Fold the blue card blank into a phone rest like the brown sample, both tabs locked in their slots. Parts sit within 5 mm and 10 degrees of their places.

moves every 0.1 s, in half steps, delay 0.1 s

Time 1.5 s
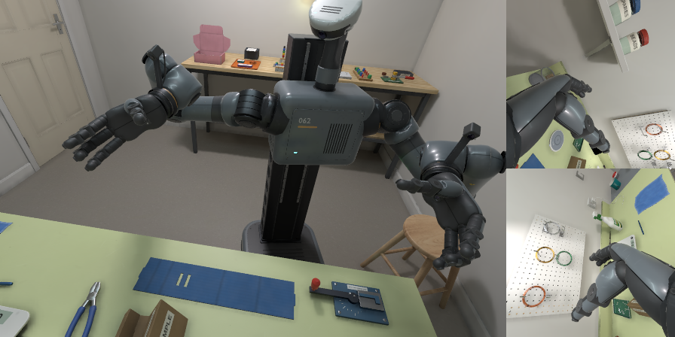C536 R443550342513490401411543484096t517487622i529606624m506607625r482607621e436590464 L570563318411488457462468587096t517513622i529394624m506393625r482393621e657620401

hold
B496500504
B487500516
B474499533
R503496508 L503496508 B462498549
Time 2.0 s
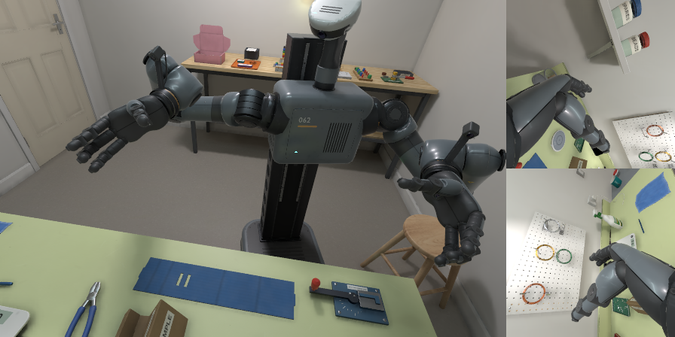C536 R445551342516490402412543482096t517487622i529606623m506607625r482607621e436590464 L574564321412488454460468586096t517513622i529394624m506393625r482393621e658620405

L505496509 B452497559
R502496504 B445497564
B442497567
B442496568
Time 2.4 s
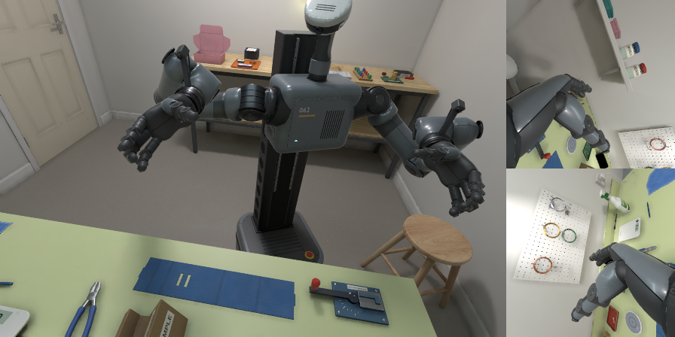C536 R465550346534490406416543466096t517487622i529606623m506607625r482607621e433590463 L595564350422488439445468577096t517513622i529394623m506393625r482393621e662620443

B446496566
B452497557
B460498544
R498504496 B471499532
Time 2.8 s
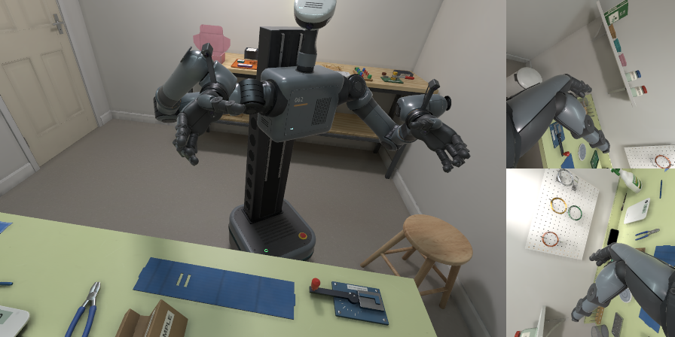C536 R483550352550490414424543451096t517487622i529606623m506607625r482607621e430590461 L610563379434488426432468566096t517513622i529394623m506393625r482393621e658620489

B485499518
R499504494 L499502492 B496499503
B500499491
R500502496 B501499480
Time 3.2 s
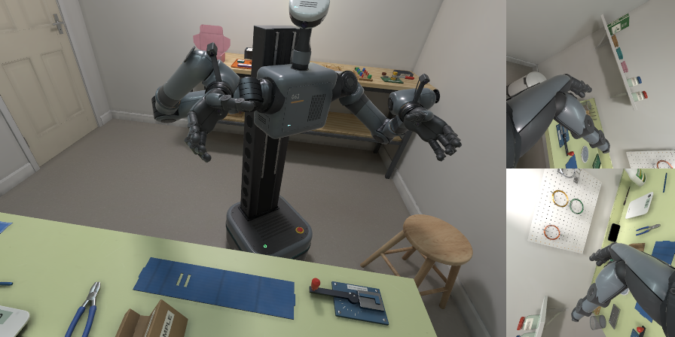C536 R487550356555490417427543447096t517487622i529606623m506607625r482607621e428590462 L612563390439488422428468562096t517513622i529394623m506393625r482393621e654620503

B500499470
B500499460
R498500502 L498500500 B500499451
R498500500 B500499443
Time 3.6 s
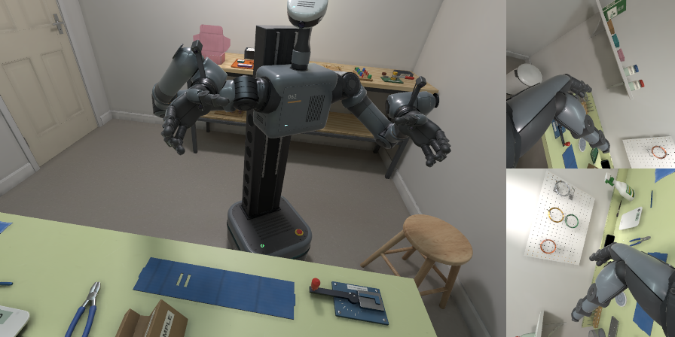C536 R475550361548490413423543453096t517487622i529606623m506607625r482607621e425590471 L603563384432488427433468567096t517513622i529394623m506393625r482393621e654620493

L498500498 B500499437
B500499431
R498500502 B500499426
B499499422
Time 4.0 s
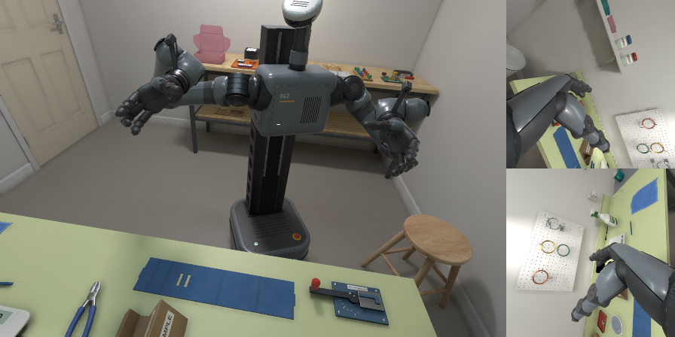C536 R448550376530490405415543468096t517487622i529606623m506607625r482607621e420591494 L578563374420488441447468579096t517513622i529394623m506393625r482393621e649620471

B499499421
B499499421
B500499422
B500499425
